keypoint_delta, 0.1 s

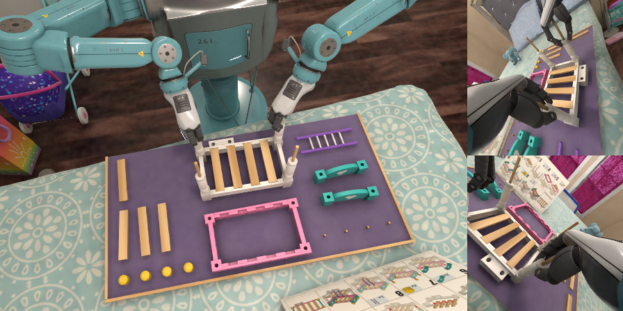R -127 712 424, 0 100 0, 27 0 -96, 17, tips 14 31 124, 24 63 126, 7 64 125. L 104 712 462, 1 100 0, 59 -1 81, 17, tips 17 -31 124, 24 -62 125, 7 -64 125. Base. Camera 876, -3 89 45, 100 3 0

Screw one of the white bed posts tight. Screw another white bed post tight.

R501500500511500486488500513t502508498i499495499m500496499 L502500499496500482503500516t498491497i499505499m500504499 B500500500
